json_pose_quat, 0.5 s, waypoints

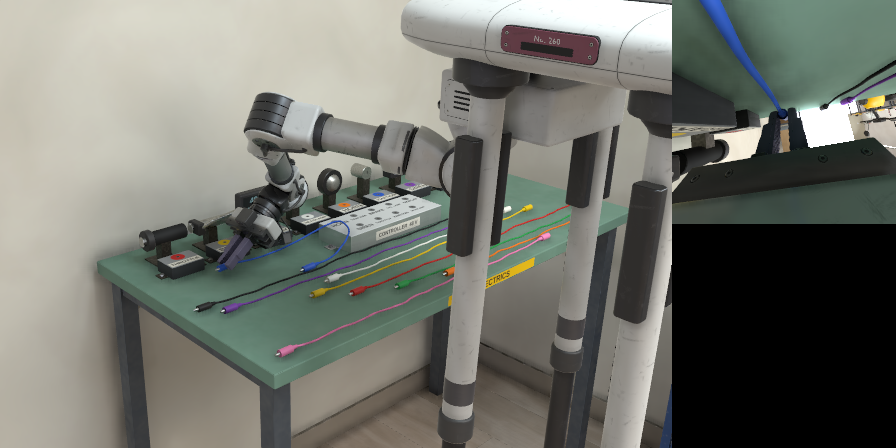R 746 153 29, -11 81 -57, -99 -13 0, 12. Base. Camera -555 1044 732, 68 -63 -37, -67 -74 1
{"arm": {"position": [0.746, 0.153, 0.029], "rotation": [0.306, -0.666, 0.584, 0.348], "gripper": 0.012}, "base": [0.000, 0.000, 0.000]}

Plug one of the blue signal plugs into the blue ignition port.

{"arm": {"position": [0.765, 0.055, 0.099], "rotation": [0.295, -0.673, 0.639, 0.227], "gripper": 0.000}}
